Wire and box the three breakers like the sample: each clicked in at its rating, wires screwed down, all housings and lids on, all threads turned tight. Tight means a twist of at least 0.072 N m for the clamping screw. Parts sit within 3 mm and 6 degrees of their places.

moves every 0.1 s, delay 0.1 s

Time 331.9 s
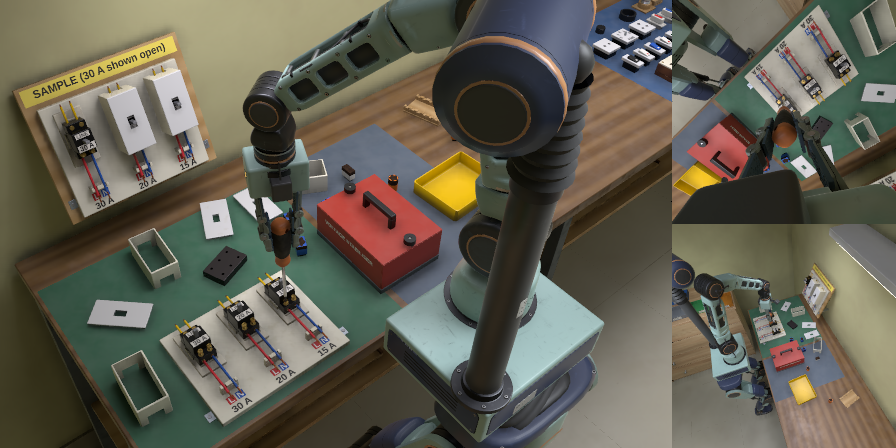C545 R479722467500600500400500491032e550603447

R502502499500557500500
R502502498500558500500
R502502498500559500500
R501502497500559500500
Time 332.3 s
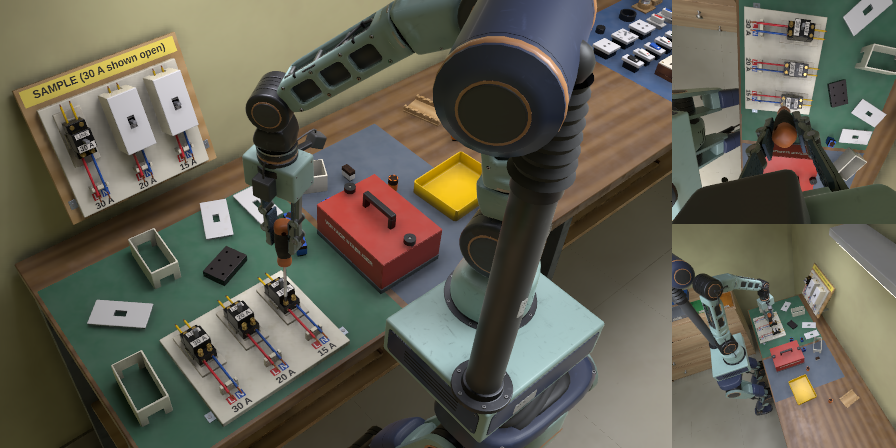C545 R480722466500600500427500568032e550603446

R500502497500559500500
R500502497500559500500
R500502498500559500500
R499502498500559500500
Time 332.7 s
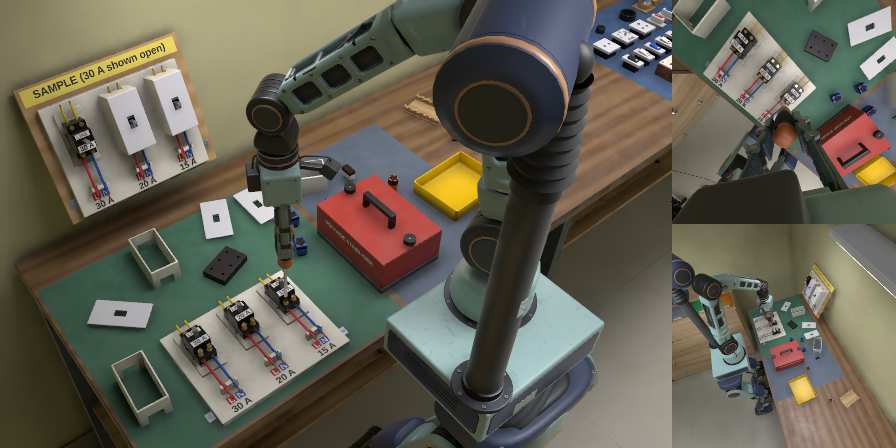C545 R480722465500600501506499600032e550603446

R498502498500559500500
R498502498500558500500
R498502499500559501500
R498502499500559501500
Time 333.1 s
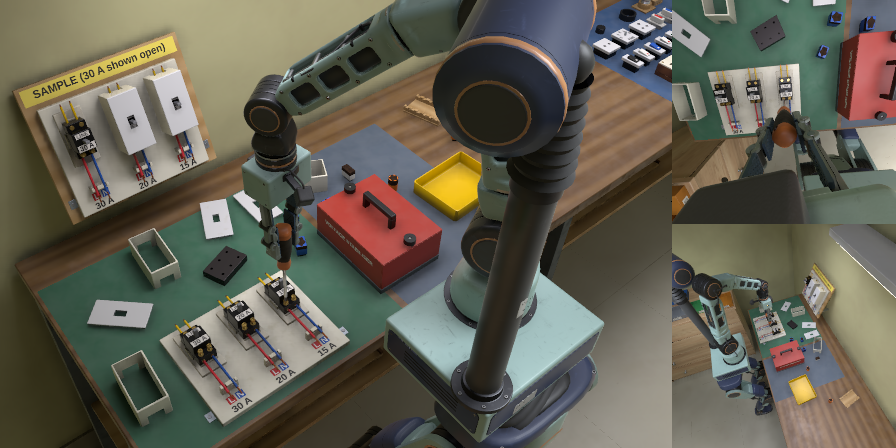C545 R480722465500600500574500567032e550603446

R497502500500559500500
R497502501500559500500
R498502501500559500500
R499502502500559501500
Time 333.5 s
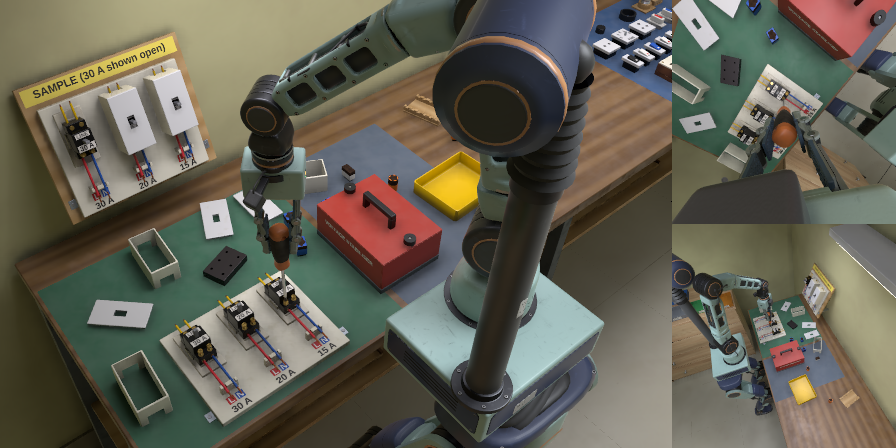C545 R479723465501600500599499485032e549603446

R499502502501559500500
R499502502500558500500
R499502502500554500500
R500502501500535500500
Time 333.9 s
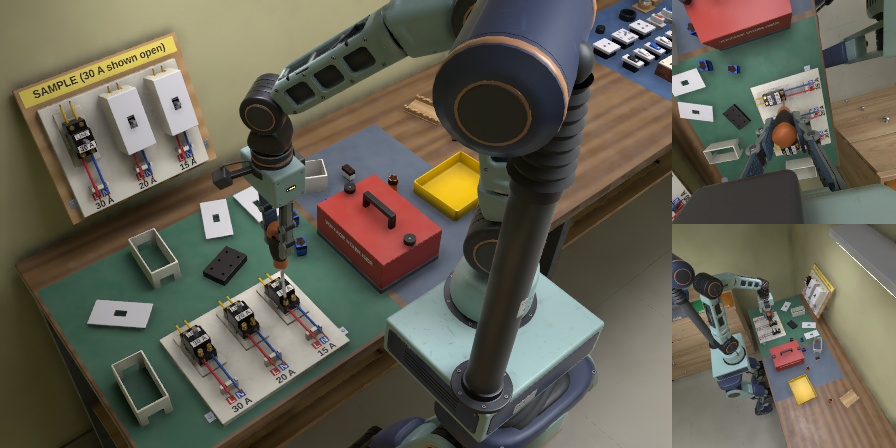C545 R478723465500600500552500414032e548603446

hold
R500502500
R500502500500500500500
hold
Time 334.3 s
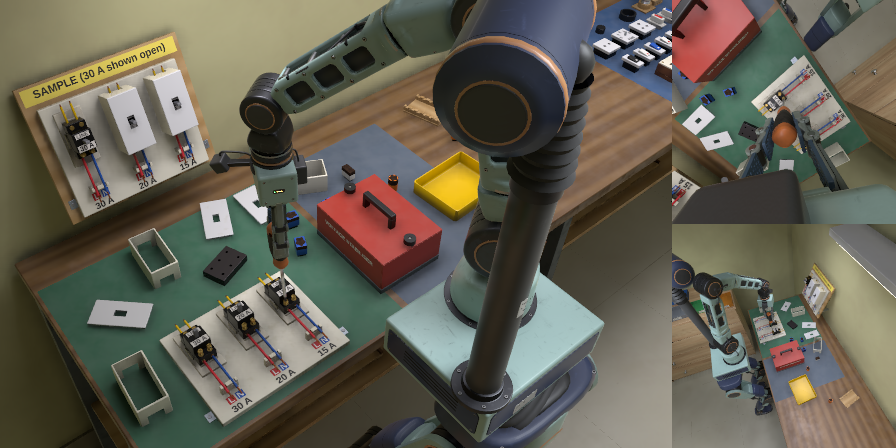C545 R478723466500600500523500403032e548603445

hold
R500498500500496500500
R500495499500490500500
R500495499500476500500
